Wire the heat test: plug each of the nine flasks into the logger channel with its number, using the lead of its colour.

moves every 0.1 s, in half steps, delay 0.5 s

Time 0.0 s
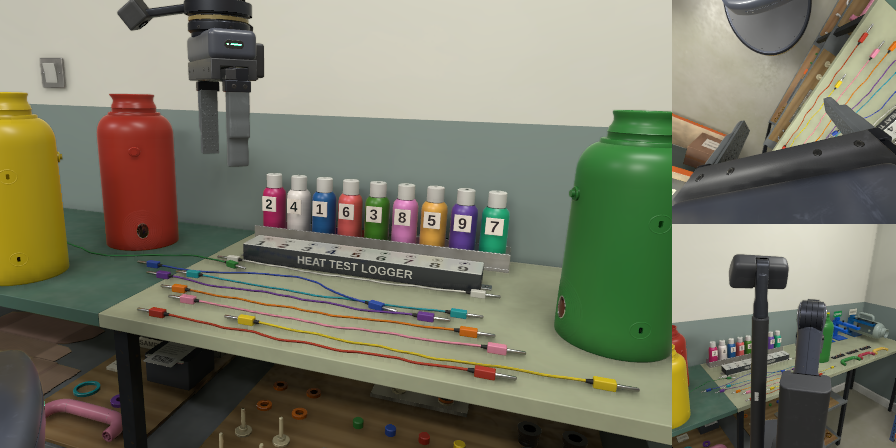C513 R468512394501600500456500590110e392444359

hold
B501499503
B504496512
B508491523
R502500498 B512487534
B516484545
B520481555
R502500500 B523478563
B525476568
B527474574
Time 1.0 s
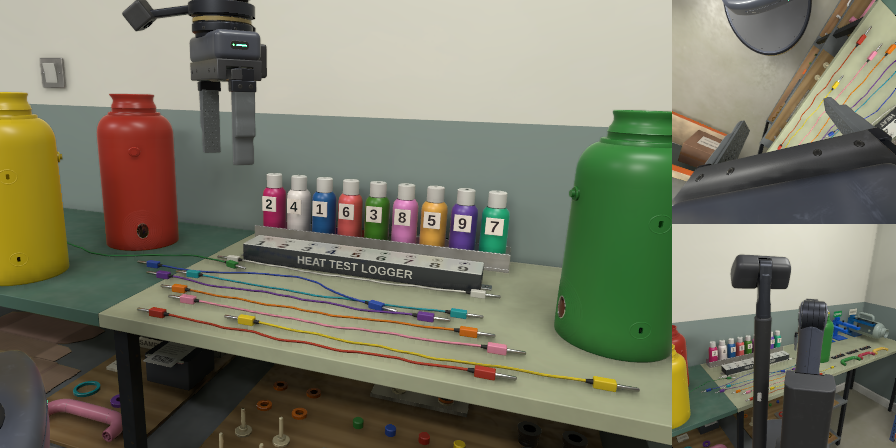C513 R469512397501600500452500588110e394444359

B528473577
B528473578
B528473577
B527474575
B526475570
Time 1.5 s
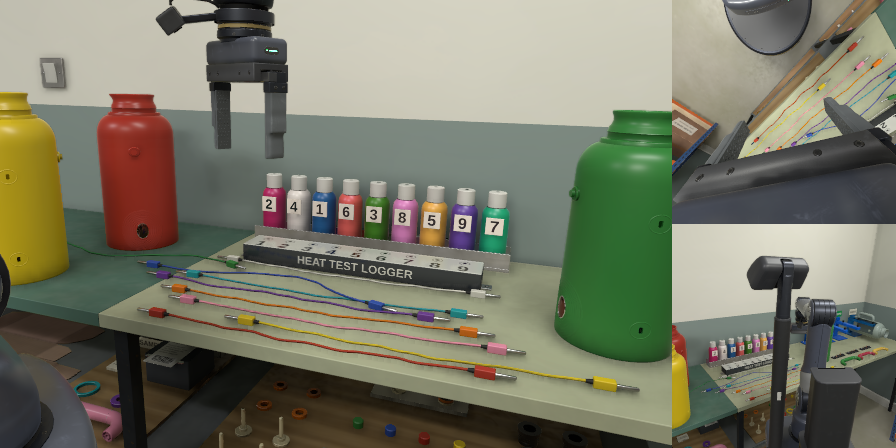C513 R472512412501600500433500575110e407444357

B523477565
B521480558
B517483549
B514486538
B509490527
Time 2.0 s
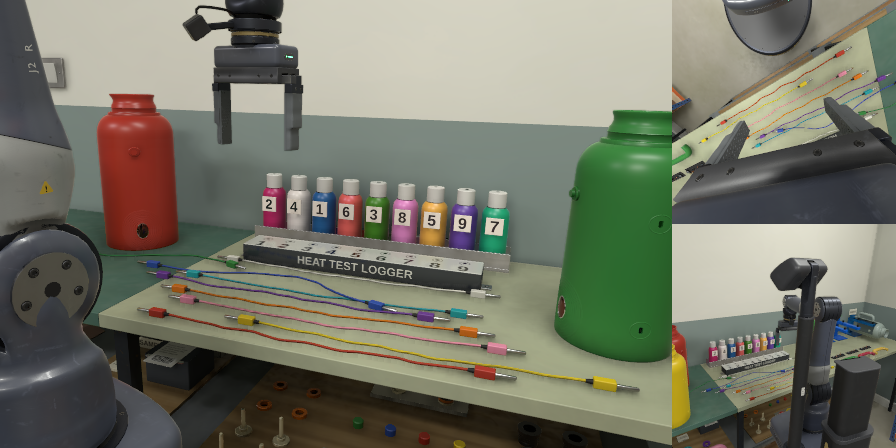C513 R472512432501600501414500550110e429444361

B505494516
hold
hold
hold
hold
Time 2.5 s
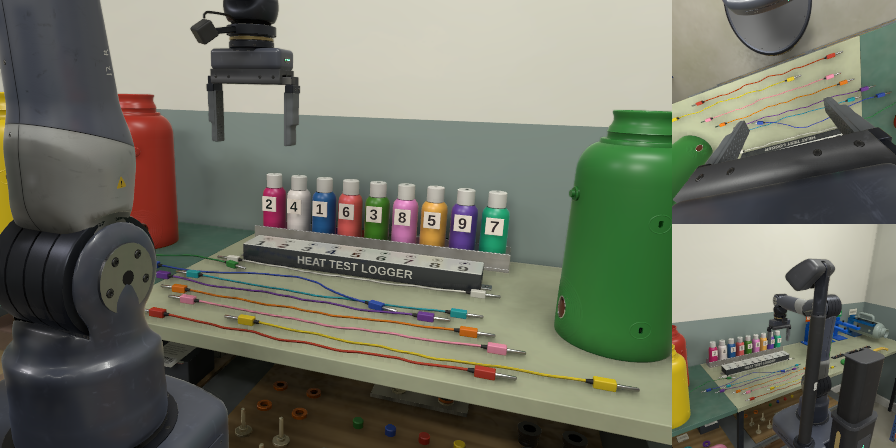C513 R469512443501600501407500536110e437444365

R496502513500496500460
R489504528498490500460
R482508553494480499460
R475514572490470497460
R470520582487462494460
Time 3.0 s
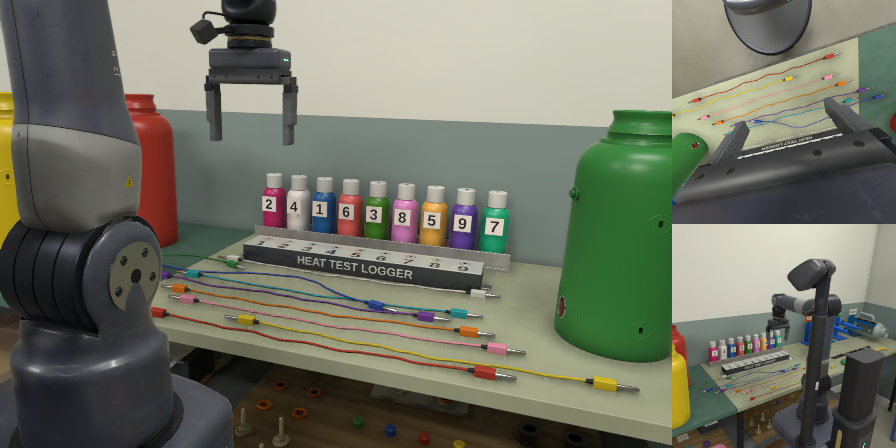C513 R469512444501600501406500534110e439444366

R470522584485458492460
R468528587483454492464
R468534585483454492500
R472540582483458490500
R472544580481460490500
